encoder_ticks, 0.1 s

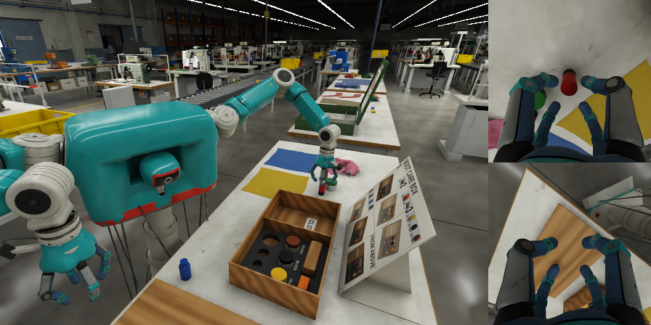R joints 87 72 -72 125 101 -87 -40, 373 -243 202, 1 0 -100, -35 94 0, 48, tips 0 -30 123, 31 0 123, 0 31 123, -31 0 123. L joints 48 117 -87 103 -70 50 -72, 245 644 71, 0 0 -100, 48 -88 0, 44, tips 0 29 123, 29 0 123, 0 -29 123, -29 0 123. Torso joints 447. Base. Camera 817 -186 616, -73 52 -43, 58 81 -1
3033,2867,1230,3465,3200,1062,1596,48,0,-30,123,31,0,123,0,31,123,-31,0,123,2590,3383,1058,3218,1257,2620,1229,44,0,29,123,29,0,123,0,-29,123,-29,0,123,447,0,0,2048

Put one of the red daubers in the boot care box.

3033,2867,1230,3465,3200,1062,1596,48,0,-30,123,31,0,123,0,31,123,-31,0,123,2580,3368,1050,3211,1252,2600,1231,37,0,27,122,26,0,122,0,-25,122,-25,0,122,447,0,0,2048
